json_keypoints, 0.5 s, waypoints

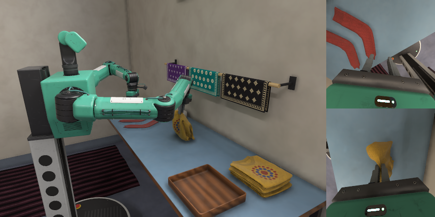R 657 48 189, -8 20 -98, 92 40 1, 6. L 380 275 179, -2 -1 -100, -51 -86 2, 41. Base. Camera 278 -1190 637, 20 93 -31, 98 -22 -3
{"right": {"points": [666.5, 23.4, 306.1, 644.5, 42.7, 189.0, 668.8, 53.2, 189.2]}, "left": {"points": [381.3, 275.8, 298.6, 364.0, 248.4, 179.1, 395.0, 300.9, 178.1]}, "base": [0.0, 0.0, 0.000]}

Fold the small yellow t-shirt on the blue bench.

{"right": {"points": [650.9, 17.3, 368.7, 632.4, 40.1, 251.6, 659.4, 45.8, 251.7]}}
